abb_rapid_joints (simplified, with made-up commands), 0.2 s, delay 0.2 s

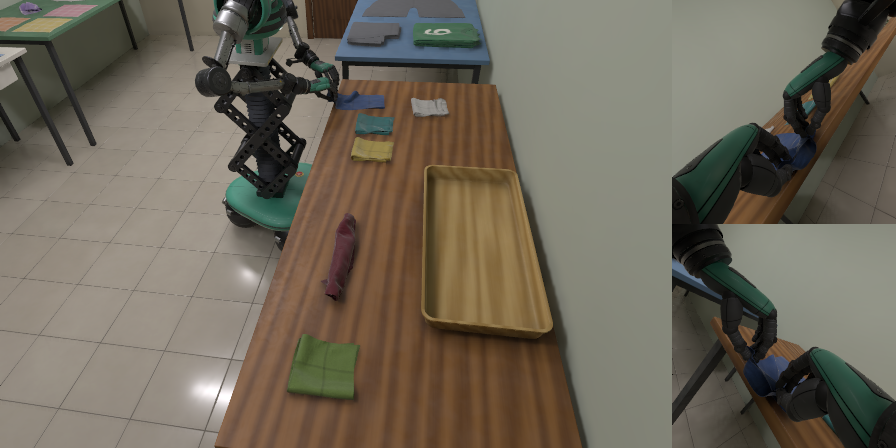R joints -22 53 -36 129 -42 -18 67, 305 -75 817, 41 31 -86, 69 51 51, 0, tips 15 44 121, 21 57 124, 4 57 124, -12 54 122, -28 55 109. L joints -2 50 -61 128 -46 -32 71, 292 7 817, 40 -31 -86, -68 52 -51, 0, tips 16 -45 121, 21 -58 125, 4 -56 124, -12 -54 122, -28 -56 109. Torso joints 301. Base. Camera 607 -1836 1680, -13 74 -66, 99 14 -3
T_ROB_R: MoveAbsJ [-21.7,53.0,-35.7,129.5,-41.9,-17.8,67.2], v10, fine, tool0;
T_ROB_R: g_MoveTo 0.0;
T_ROB_R: Set_thumb [15.0,44.4,121.0];
T_ROB_R: Set_index [20.6,56.8,124.4];
T_ROB_R: Set_middle [4.1,57.0,123.9];
T_ROB_R: Set_ring [-12.3,53.5,121.6];
T_ROB_R: Set_little [-27.8,55.4,109.1];
T_ROB_L: MoveAbsJ [-1.5,49.7,-61.1,128.1,-45.8,-32.2,71.0], v10, fine, tool0;
T_ROB_L: g_MoveTo 0.0;
T_ROB_L: Set_thumb [15.7,-44.5,121.3];
T_ROB_L: Set_index [21.3,-58.1,124.8];
T_ROB_L: Set_middle [3.8,-56.2,123.6];
T_ROB_L: Set_ring [-12.4,-53.7,121.8];
T_ROB_L: Set_little [-27.9,-56.1,109.4];
Set_torso [300.6];
Set_base [0.0,0.0,0.0];

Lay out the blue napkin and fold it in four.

T_ROB_R: MoveAbsJ [-24.9,51.4,-33.6,128.7,-47.0,-15.5,70.0], v80, fine, tool0;
T_ROB_R: Set_thumb [16.6,51.5,118.1];
T_ROB_R: Set_index [20.2,50.3,122.2];
T_ROB_R: Set_middle [4.3,55.8,123.3];
T_ROB_R: Set_ring [-12.4,53.9,121.6];
T_ROB_R: Set_little [-27.7,55.8,109.2];
T_ROB_L: MoveAbsJ [-4.7,49.6,-61.8,127.9,-53.0,-32.4,75.1], v80, fine, tool0;
T_ROB_L: g_MoveTo 0.4;
T_ROB_L: Set_thumb [16.8,-52.1,118.2];
T_ROB_L: Set_index [20.6,-50.1,121.9];
T_ROB_L: Set_middle [3.9,-54.7,122.9];
T_ROB_L: Set_ring [-12.5,-54.0,121.8];
T_ROB_L: Set_little [-27.9,-56.0,109.4];
Set_torso [299.7];
Set_base [0.0,0.2,0.0];
